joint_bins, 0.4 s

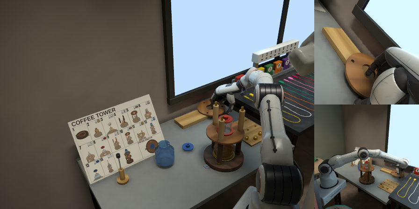R joints 60 64 46 29 73 -111, 591 -584 39, 13 3 -99, 98 17 14, 48, tips 22 19 177, 21 114 178, 9 62 106, -14 57 94, -30 55 85. Torso joints 396. Base. Camera -84 663 935, 59 -62 -52, -75 -66 -7

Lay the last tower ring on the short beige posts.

128 128 128 128 128 128 82 128 131 128 128 125 128 128 128 128 128 128 128 128 128 128 128 128 128 128
